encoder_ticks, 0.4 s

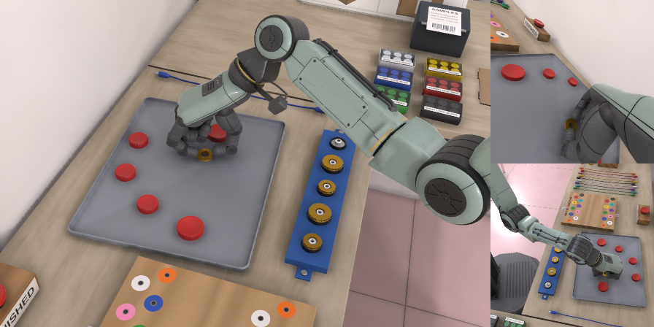R joints 48 22 85 27 -81 -45, 558 -370 7, 0 0 -100, 100 0 0, 12, tips 22 33 129, 24 75 131, 8 53 89, -13 48 79. Torso joints 618. Camera 563 356 681, -8 -72 -69, -100 6 5
2590,2303,3013,2351,1121,1531,12,22,33,129,24,75,131,8,53,89,-13,48,79,618

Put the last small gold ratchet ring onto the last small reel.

2591,2306,3033,2350,1101,1540,0,23,40,126,25,68,127,8,53,83,-13,48,73,618
